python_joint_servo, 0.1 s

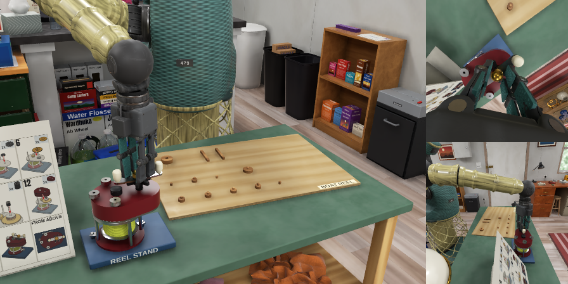R joints 113 17 54 67 -57 -75 -108, 928 -80 183, 0 0 -100, 55 84 0, 28. Torso joints 549. Camera 1755 49 631, -91 3 -42, 3 100 2
arm.servo_j([1.981, 0.302, 0.949, 1.174, -0.999, -1.309, -1.892])
arm.gripper.move(0.028)
torso.move(0.549)

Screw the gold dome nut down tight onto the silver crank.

arm.servo_j([1.980, 0.301, 0.949, 1.171, -0.997, -1.310, -1.893])
arm.gripper.move(0.009)
